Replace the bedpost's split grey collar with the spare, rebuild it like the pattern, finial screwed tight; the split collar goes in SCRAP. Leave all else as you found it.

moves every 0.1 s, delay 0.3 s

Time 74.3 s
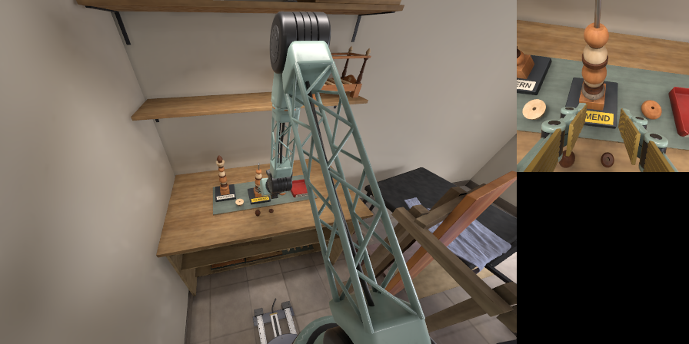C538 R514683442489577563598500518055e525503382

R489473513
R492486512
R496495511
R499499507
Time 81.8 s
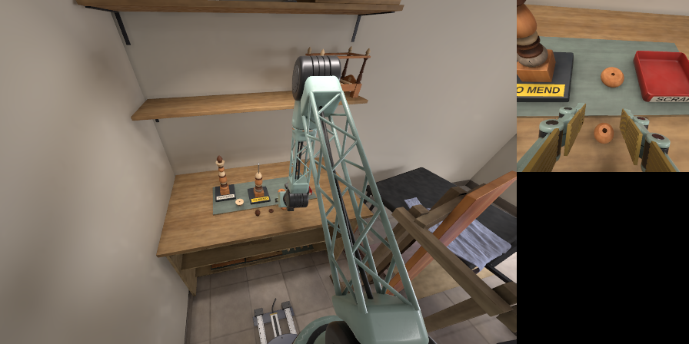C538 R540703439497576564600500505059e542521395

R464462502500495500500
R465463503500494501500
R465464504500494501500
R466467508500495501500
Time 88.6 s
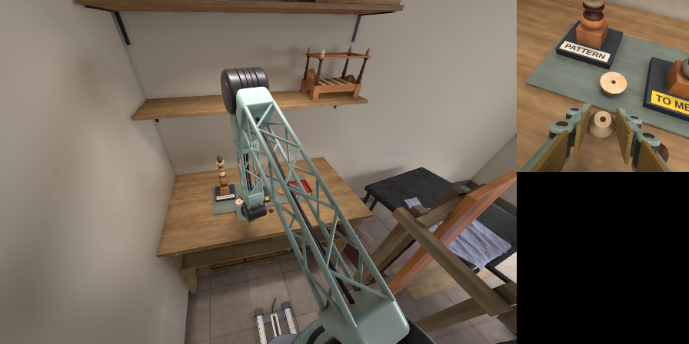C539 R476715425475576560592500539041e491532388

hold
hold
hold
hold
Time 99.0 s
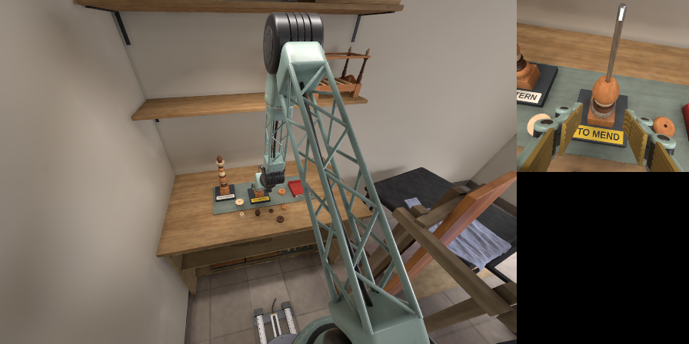C538 R506686451486577562598500521068e521504381

R499501505
R497502511
R496503518
R495503523
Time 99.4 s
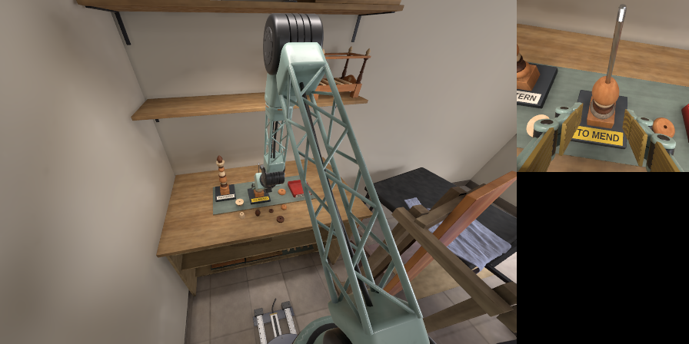C538 R506686451487577563598500521068e521504381

R495503524
R495503522
R496502517
R497502512
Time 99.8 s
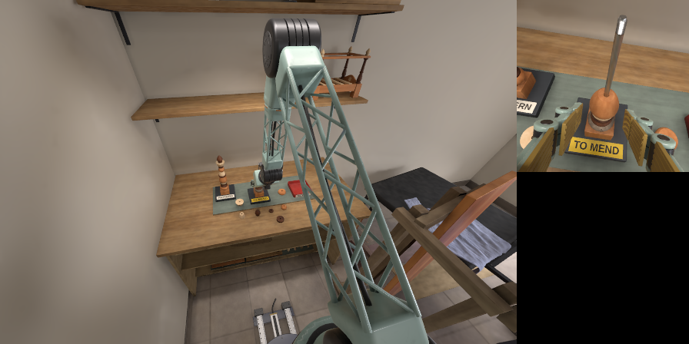C538 R504687460486577563598500521068e521507383

hold
R500500501
hold
R500500500500500500474
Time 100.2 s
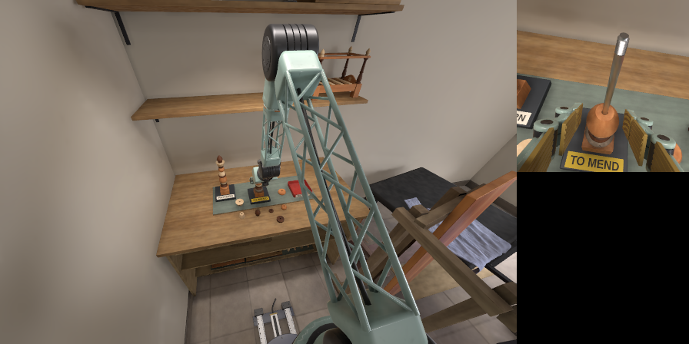C538 R503688466486577562598500521068e521508384

hold
hold
hold
hold
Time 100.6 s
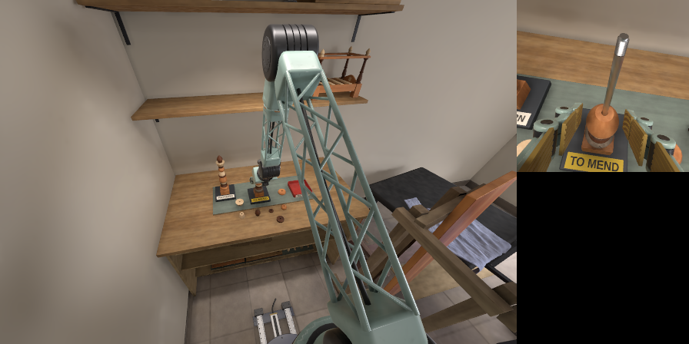C538 R503688466486577563598500521068e520509384

hold
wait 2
R500492500500500500490
R500483500
R500470500
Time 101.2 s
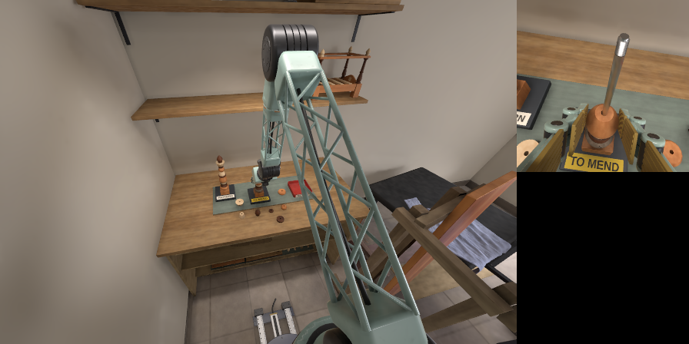C538 R503688466487577563598500521050e520509384

R500462500500500500500
R500455500
R500452500
R500452501
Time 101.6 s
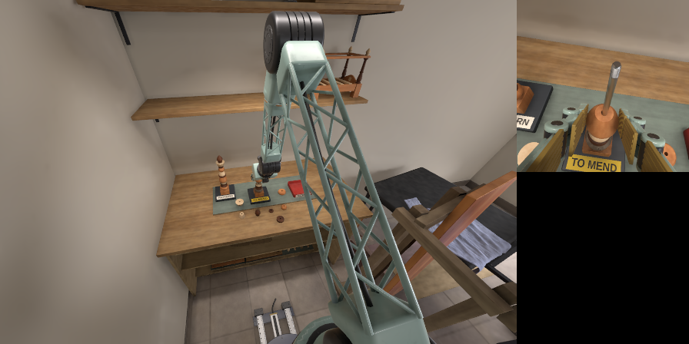C539 R503679465486577563598500521050e521503381

R500452500
R499453500
R499454500
R499459497
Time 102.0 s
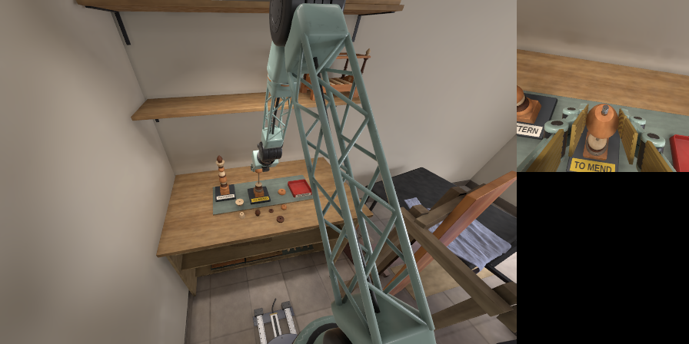C538 R503657465486577563598500521050e525485365

R499466493
R498477484500499500500
R496488475
R495501466500498500500
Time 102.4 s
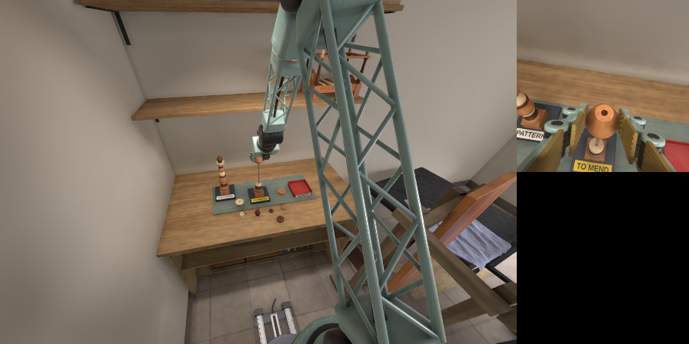C538 R503642465486577563598500521050e526476356

R494514461500498500500
R493528460500497500500
R492538462
R492545466499497500500
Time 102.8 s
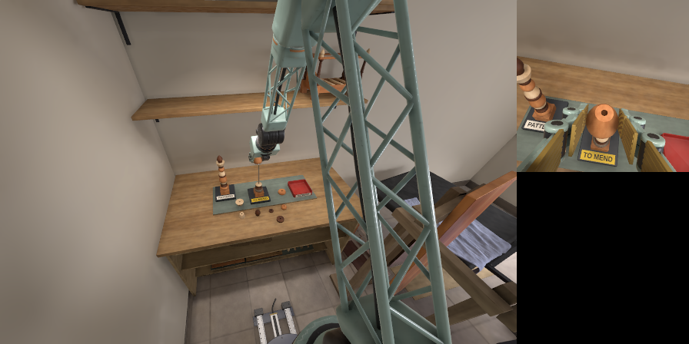C538 R501638453485576563597500523050e527469348

R493548469
R493549471499497501500
R492549471498497500500
R493549471498497500500
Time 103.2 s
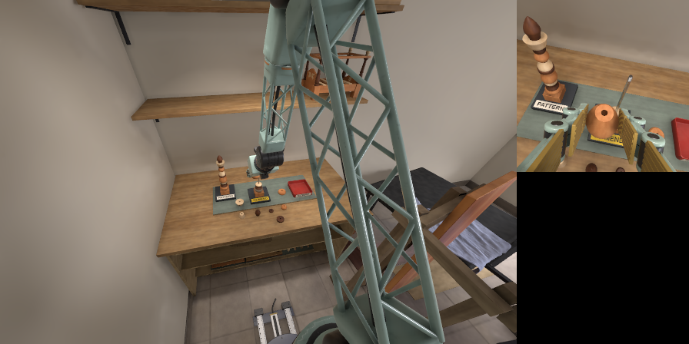C538 R498654438484576563596499526050e521474353

R493549471499497500500
R493549471
R493549471499497500500
R494549471499497500500
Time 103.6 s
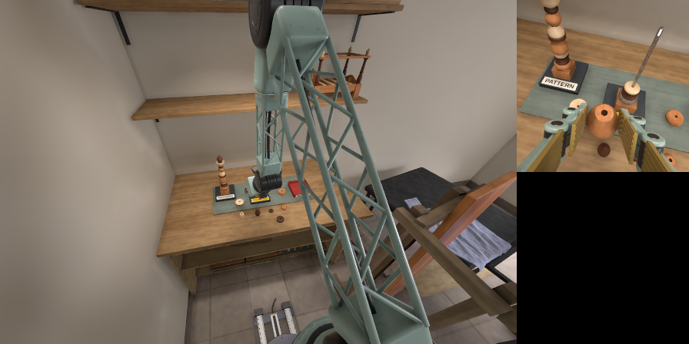C538 R495674426481577561595500530050e514489367

R494550473499497501500
R494551476500497501500
R495551480
R498546487
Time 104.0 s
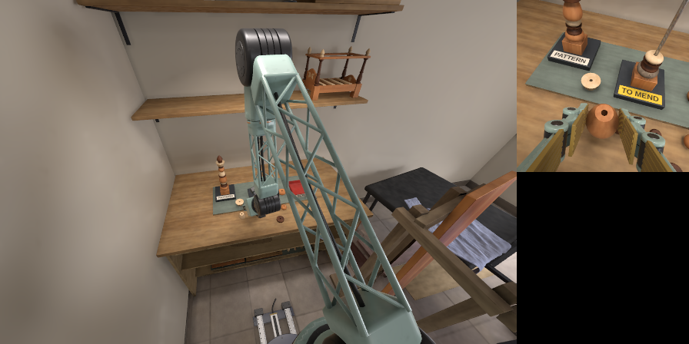C538 R492695414479577560594500533050e504510381

R499539494499499500500
R500528498
R500517499500500500518
R500508499
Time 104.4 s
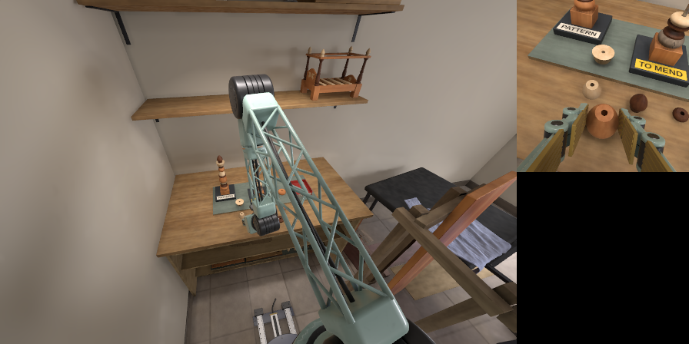C538 R490715407477576560594500535050e496537393

hold
hold
hold
hold
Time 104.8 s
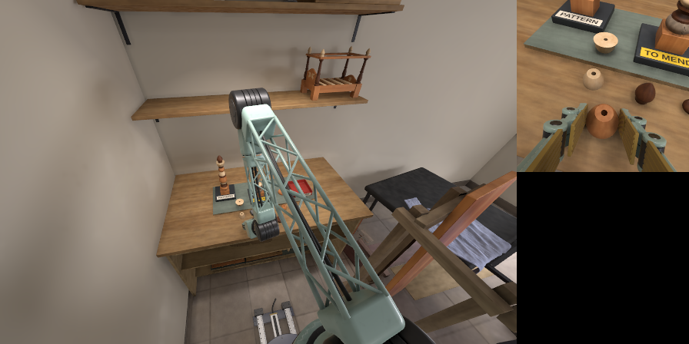C538 R490721407477576560593500536058e494547396

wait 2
R500493501
R500484501
R500472500
R501465502
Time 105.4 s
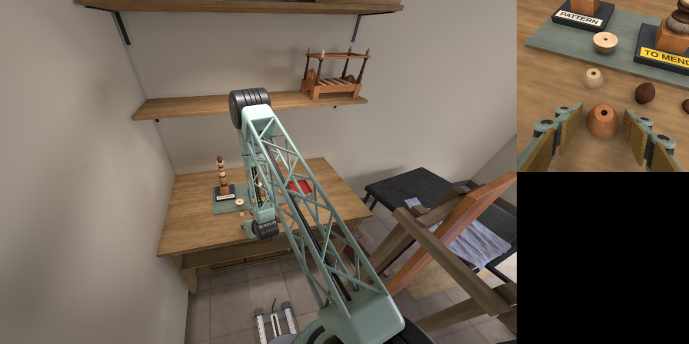C538 R490721407477576560593500536068e494546396

R504464508500501500500
R507467517500502500492
R511472530499503500500
R516475540499505500500
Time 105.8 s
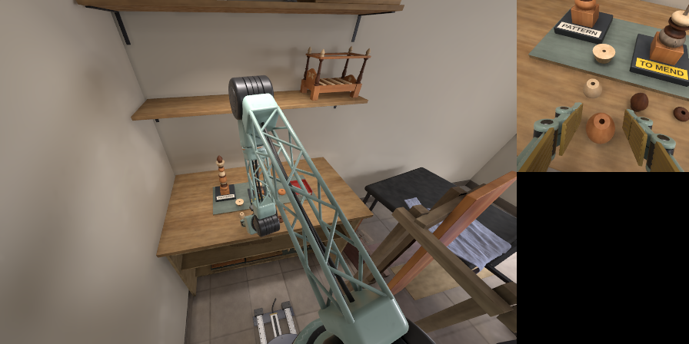C538 R490711407477576560593500535068e496535392

R519480546500505500500
R520483549500505499500
R520485550500505499500
R518485549500505500500
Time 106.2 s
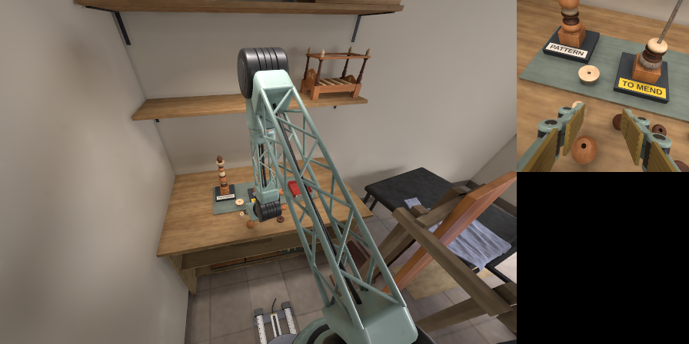C538 R495699418480577561595501531060e505518386

R515487543501505500500
R512491537
R506495527501502499500
R502498518
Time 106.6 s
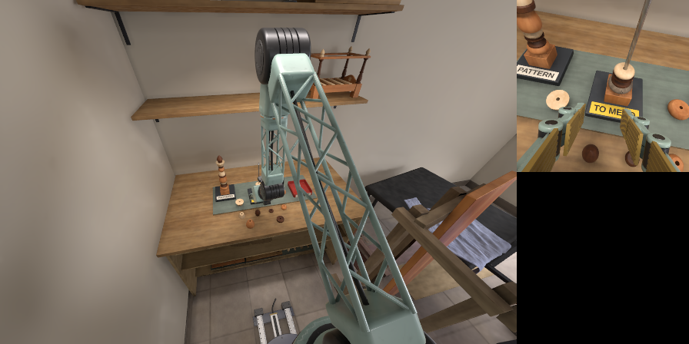C538 R504692441484577562597501524060e519508384

R498499508501501500500
hold
hold
hold
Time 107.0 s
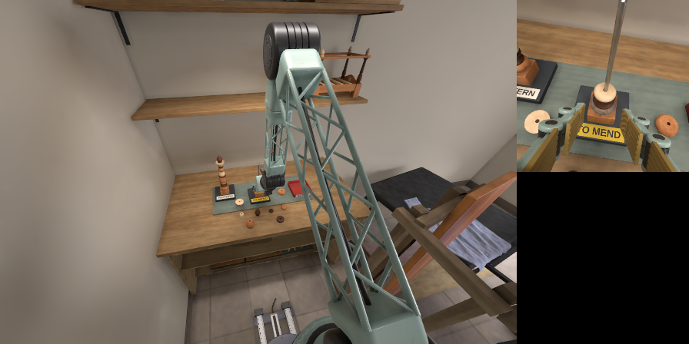C539 R506690451486577562598500522060e521508384

hold
hold
R499501505
R498502511
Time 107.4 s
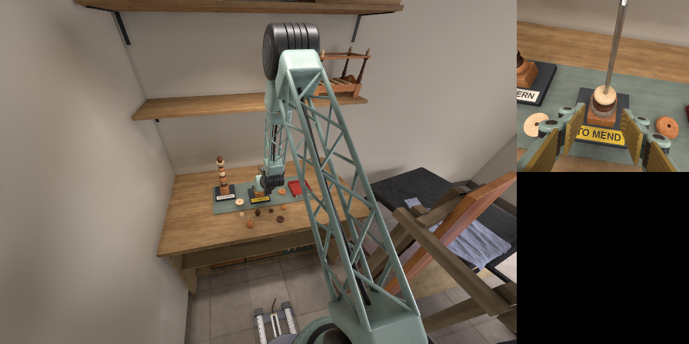C538 R506690451486577563598500521060e521508384

R496503518
R495503523
R495503524
R495503522
